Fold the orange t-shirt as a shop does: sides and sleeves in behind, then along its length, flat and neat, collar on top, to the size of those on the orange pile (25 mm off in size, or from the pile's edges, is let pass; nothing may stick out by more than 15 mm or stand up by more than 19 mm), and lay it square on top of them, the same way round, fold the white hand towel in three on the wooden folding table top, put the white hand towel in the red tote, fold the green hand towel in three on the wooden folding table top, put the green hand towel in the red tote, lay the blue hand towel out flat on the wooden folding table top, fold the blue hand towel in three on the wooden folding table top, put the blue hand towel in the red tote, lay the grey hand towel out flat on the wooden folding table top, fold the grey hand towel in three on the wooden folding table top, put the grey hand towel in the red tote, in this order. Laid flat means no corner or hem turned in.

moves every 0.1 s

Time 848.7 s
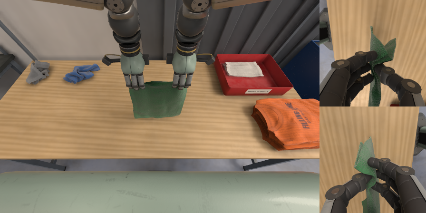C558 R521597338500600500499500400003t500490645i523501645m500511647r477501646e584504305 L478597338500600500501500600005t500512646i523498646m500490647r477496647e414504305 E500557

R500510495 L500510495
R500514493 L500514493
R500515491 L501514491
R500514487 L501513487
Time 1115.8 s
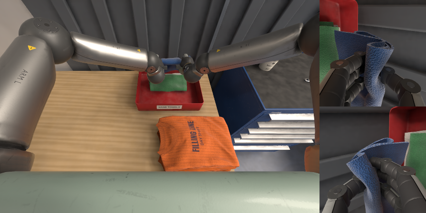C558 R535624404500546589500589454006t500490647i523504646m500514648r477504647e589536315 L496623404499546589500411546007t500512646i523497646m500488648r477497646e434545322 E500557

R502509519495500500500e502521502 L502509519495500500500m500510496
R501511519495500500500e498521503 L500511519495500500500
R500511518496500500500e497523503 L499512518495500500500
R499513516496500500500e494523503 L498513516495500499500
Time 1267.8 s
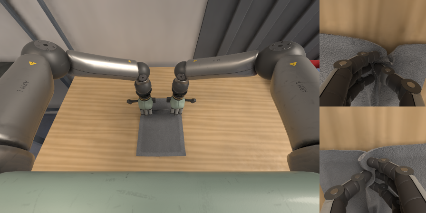C558 R524668348500600500500500400003t500489645i523500645m500510647r477499646e579556319 L481668348500600500499500600003t500511645i523502645m500491647r477498645e425556320 E500557

R500483496 L499484496
R500484495500500499500 L499484496
R500484495 L500484495
R500484495 L499484495
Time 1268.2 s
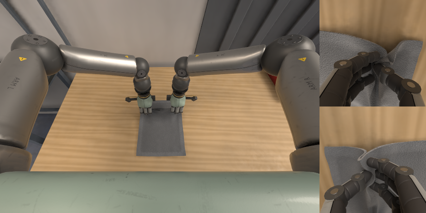C558 R524662347500600500501500400003t500489645i523500645m500510647r477499646e581552319 L481662347500600500499500600002t500511645i523502645m500491648r477498645e422552320 E500557

R501484495 L499484494
R500485495 L500485494
R500486495 L500486495
R500488495 L500488495
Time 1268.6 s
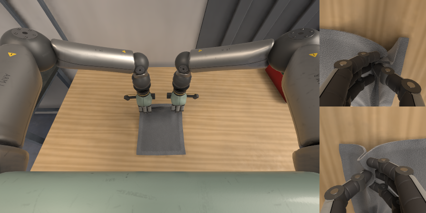C558 R524655345501600500501500400003t500489645i523500645m500510647r477499646e583548318 L481654345500600500499500600002t500511645i523502645m500491648r477498645e420549320 E500557

R500490496 L500490496
R501494497 L499494498
hold
R500499499
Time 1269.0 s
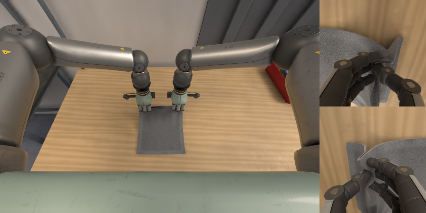C558 R524652344501600500501500400003t500489645i523500645m500510647r477499646e584547318 L481652344500600500499500600002t500511645i523503645m500491648r477498645e420547320 E500557

hold
R500498499 L500498498
R500493498 L500493497
R500487496 L500486496
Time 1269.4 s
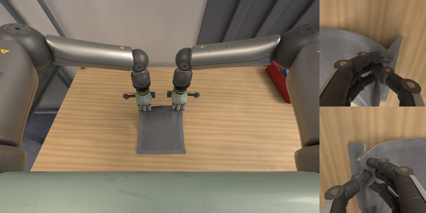C558 R524650344501600500501500400003t500489645i523500645m500510647r477499646e584546318 L481650343500600500499500600002t500511645i523503645m500491648r477498645e420546320 E500557

R500481494 L500481494
R499478493 L501478492500501499500
R499476492500500501500e505484497 L501476492
R500475492 L500476491e500484498
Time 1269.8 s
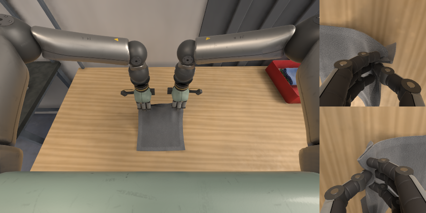C558 R524642341500600500501500400003t500489645i523500645m500510647r477498646e586540317 L481642341501600500500500600002t500511645i523503645m500491648r477498645e417541319 E500557

R500475491500500500500e502480497 L500475491e501476497
R499475490e499477496 L500475490e501472496
R500476489e501478495 L500476489
R500475489 L500475489
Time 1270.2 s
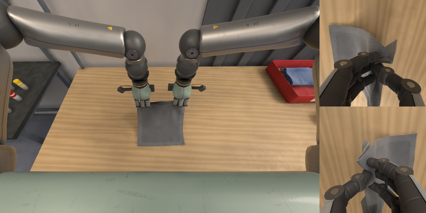C558 R524630337500600500500500400003t500489645i523500645m500510647r477498646e587531315 L481630337501600500500500600002t500511645i523503645m500491648r477498645e416531317 E500557

R500476489e502481495 L500475489e500480495
R500476489e500476493 L500476490e502475494
R500476489e501478493 L500476489e501479493
R500476489 L499476488
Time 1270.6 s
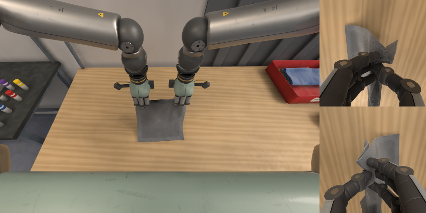C558 R523620333500600500500500400003t500489645i523500645m500510647r477498646e588521312 L482619332501600500500500600002t500510645i523503645m500491648r477498645e415521314 E500557

R500476489 L499476489
R500476488e502481491 L500477489e500481492
R500477487e500476489 L500477487e503475490
R500477486e501479489 L500477486500500501500e501479490
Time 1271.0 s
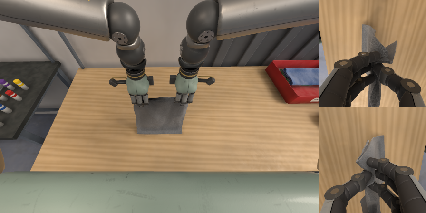C558 R523610328500600500500500400003t500489645i523500645m500510647r477498646e590513308 L481610327501600500500500600002t500510645i523503645m500491648r477498645e414513310 E500557

R501478486 L500478486e498486492
R501480487 L500480487e497489493
R500483489 L499483489
R500486491 L499487491
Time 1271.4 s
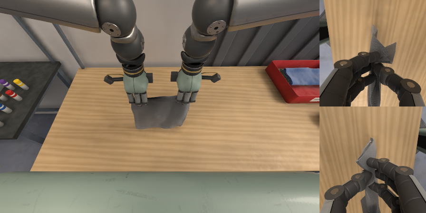C558 R524602324500600500500500400003t500489645i523500645m500510647r477498646e591507304 L481602323500600501500499600002t500510645i523503645m500491648r477498645e413507307 E500557

R500492494 L500492495
hold
R500499499
hold
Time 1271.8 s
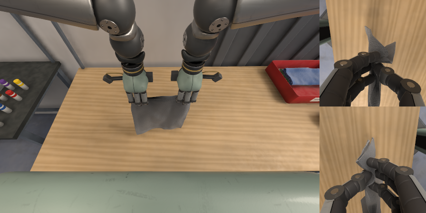C558 R524600322500600500500500400003t500489645i523500645m500510647r477498646e592506303 L482600322500600500500500600002t500510645i523503645m500491648r477498645e412506306 E500557

hold
hold
L500499498
L500499497
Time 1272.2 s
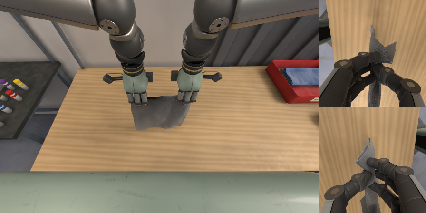C558 R523600322500600500500500400003t500489645i523500645m500510647r477498646e592506303 L482600322500600500500500600002t500510645i523503645m500491648r477498645e412506306 E500557

hold
L499499499
hold
hold
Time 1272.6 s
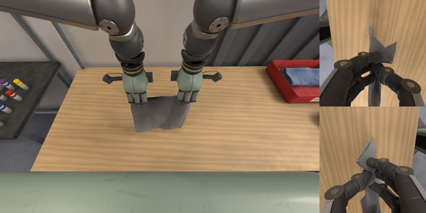C558 R523600322500600500500500400003t500489645i523500645m500510647r477498646e592506303 L481600322500600500500500600002t500510645i523503644m500491648r477498645e412506306 E500557

hold
hold
hold
hold
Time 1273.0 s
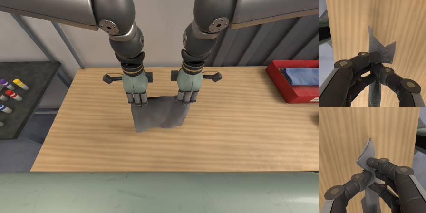C558 R523600322500600500500500400003t500489645i523500645m500510647r477498646e592506303 L481600322500600500500500600002t500510645i523503644m500491648r477498645e412506306 E500557

hold
hold
hold
hold
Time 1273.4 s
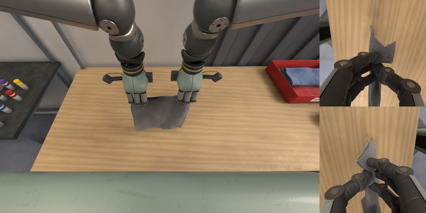C558 R523600322500600500500500400003t500489645i523500645m500510647r477498646e592506303 L481600322500600500500500600002t500510645i523503644m500491648r477498645e412506306 E500557

hold
hold
hold
hold
hold
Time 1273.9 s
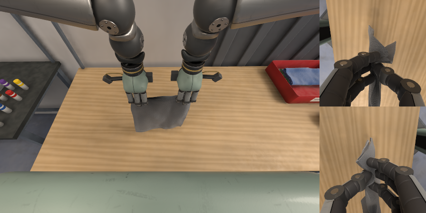C558 R523600322500600500500500400003t500489645i523500645m500510647r477498646e592506303 L481600322500600500500500600002t500510645i523503644m500491648r477498645e412506306 E500557

hold
hold
hold
hold
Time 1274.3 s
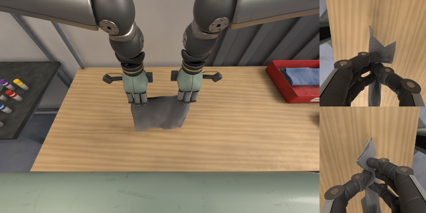C558 R523600322500600500500500400003t500489645i523500645m500510647r477498646e592506303 L481600322500600500500500600002t500510645i523503644m500491648r477498645e412506306 E500557

hold
hold
R500505498 L500505498
R500510496 L500510496
R500513494 L500513494
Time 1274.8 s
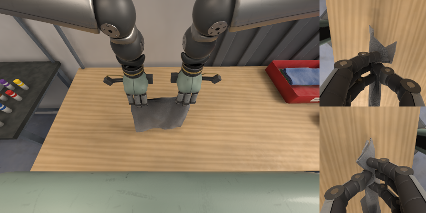C558 R524603322500600500500500400003t500489645i523499645m500510647r477498646e591508304 L481603321500600500500500600002t500510645i523503644m500491648r477498645e413507307 E500557

R500513492 L500512493499500500500
R500511488499500500500 L500511489
R500509485 L500510485499500500500
R500508482499500500500 L500508481
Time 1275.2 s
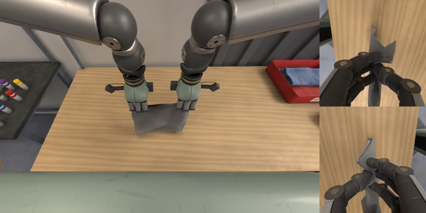C558 R523608317500600499500499400003t500489645i523499645m500510647r477498646e591510306 L482608317500600499500501600002t500510645i523503644m500491648r477498645e413510308 E500557

R501507480499500500500 L500507480499500500500
R501508480498500500500 L500508481498500500500
R500509482498500500500 L500509482498500500500
R500511484498500500500e498504503 L500510483498500500500e502504503
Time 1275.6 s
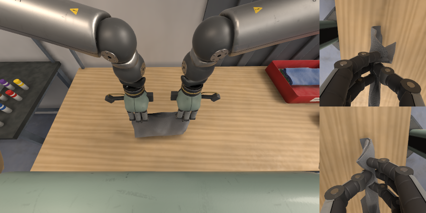C558 R524612310500600497500497400003t500489645i523500645m500510647r477498646e592513307 L482612310500600497500503600002t500510645i523503644m500490648r477498645e413513310 E500557

R500512484498500500500 L500511483497500500500
R500512484498500500500 L500512484
R501513484497500500500 L500514485498499500500
R500514485497500500500 L500514485497499500500
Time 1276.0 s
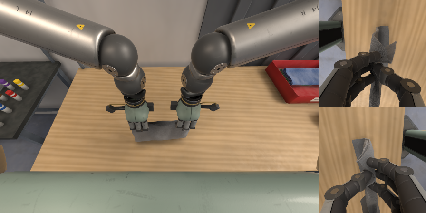C558 R524618303500600493500493400003t500489645i523500645m500510647r477498646e591516309 L482618303500600493499507600002t500510645i523503644m500490648r477498645e415516312 E500557

R500514485497500500500 L500514485497500500500
R500514484 L500513485498500499500
R500514485498500500500 L500513484498500499500
R500513485497500500500 L499513484498500500500
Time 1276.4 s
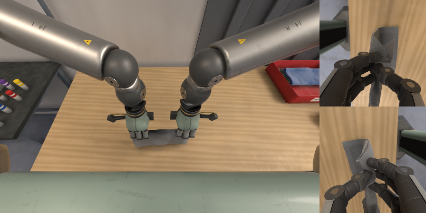C558 R524624297500599490501490401003t500489645i523500645m500510647r477498646e589521311 L482624297501599489499511599002t500510645i523503644m500490648r477498645e416521314 E500557

R501513485 L500514485497500500500
R501514484498500500500 L500514485497500500500
R500514485497500500500 L500513485498500500500
R500514485 L500513485498500500500
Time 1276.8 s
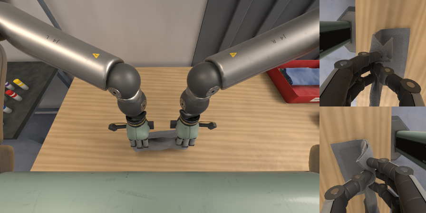C558 R524629291500599486501486401003t500489645i523500645m500510647r477498646e588526314 L482629291500599486499514599002t500510645i523503644m500490648r477498645e418526317 E500557

R500514485498500500500 L500513485497500500500e505510504
R500513486497500500500 L499513485497500500500
R500512487497500500500e498509504 L500512487497500500500
R500510489498500500500 L500511488
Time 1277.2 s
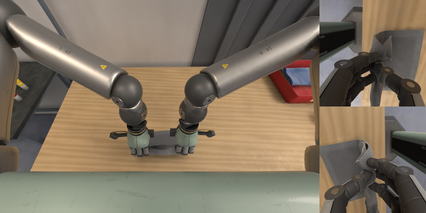C558 R524636286500598482501482402003t500490645i523500645m500510647r477498646e586531316 L482635285500598482499518598002t500510645i523503644m500490648r477498645e420531318 E500557

R500508490498500500500 L500508490498500500500
R501505493 L500504494
hold
R500499499
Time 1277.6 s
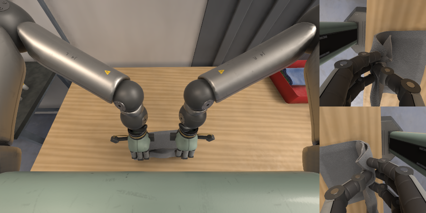C558 R524639282500598480501480402003t500490645i523500645m500510647r477498646e585534317 L482639282500598479499521598002t500510645i523503644m500490648r477498645e421534319 E500557

hold
hold
hold
hold
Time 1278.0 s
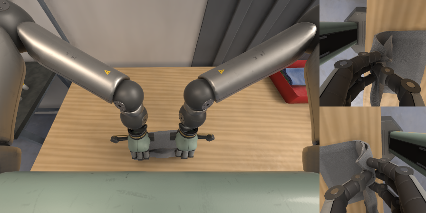C558 R524639283500598480501480402003t500490645i523500645m500510647r477498646e585534317 L482639282500598479499521598002t500510645i523503644m500490648r477498645e421534319 E500557

L499500500
hold
hold
hold
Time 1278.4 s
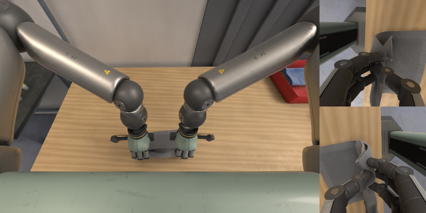C558 R524639283500598480501480402003t500490645i523500645m500510647r477498646e585534317 L482639282500598480499520598002t500510645i523503644m500490648r477498645e421534319 E500557

hold
hold
hold
R500500499 L500499496
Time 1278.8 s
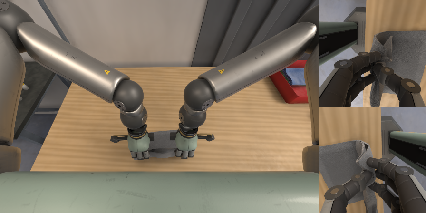C558 R524639283500598480501480402003t500490645i523500645m500510647r477498646e585534317 L482639282500598480499521598002t500510645i523503644m500490648r477498645e421534319 E500557

R500500498499499500500 L500498493498499500500
R500501497498498500500 L500498491497498500500
R500501497497498500500 L500498491496497500500
R500501497497498500500 L500498490496497500500
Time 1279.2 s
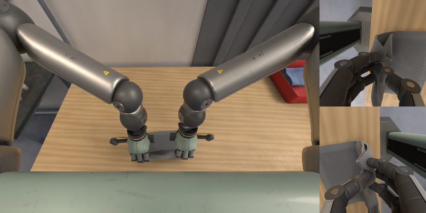C558 R524639282501598478503478402003t500490645i523500645m500510647r477498646e585534317 L482638280500597477498523597002t500510645i523503644m500490648r477498645e420535319 E500557

R500501497498497500500 L501499490496497499500
R500502496498497500500 L501500489495497499500
R499503495498497499500 L500501490494497500500
R499504495498497499500 L500503491495497500500
